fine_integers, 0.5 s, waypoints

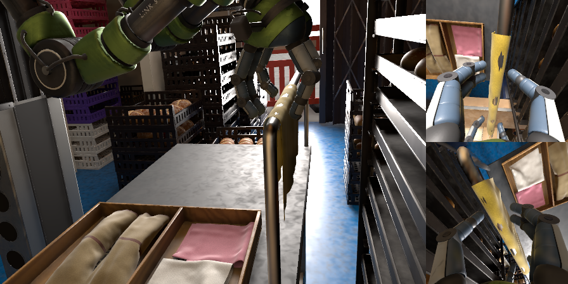R 652 -282 360, 0 0 -100, -95 32 0, 45, tips 0 -32 146, 12 30 147, -12 30 147. L 654 -106 361, 0 0 -100, 100 1 0, 37, tips 0 28 145, 12 -26 147, -12 -26 146. Base. Camera 719 -800 470, -29 91 -29, 96 28 -8
65197,-28245,36040,18252,-25559,18,4502,0,-3188,14572,1151,3035,14660,-1152,3013,14654,65402,-10614,36051,22141,22271,28,3653,0,2754,14515,1152,-2619,14652,-1152,-2599,14633,0,0,0

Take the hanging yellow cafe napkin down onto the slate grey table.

65189,-28292,35604,18259,-25563,33,4338,0,-2941,14570,1151,2839,14657,-1152,2819,14651,65395,-10628,35615,22116,22279,26,3531,0,2607,14513,1151,-2427,14650,-1152,-2404,14630,1,7,-1
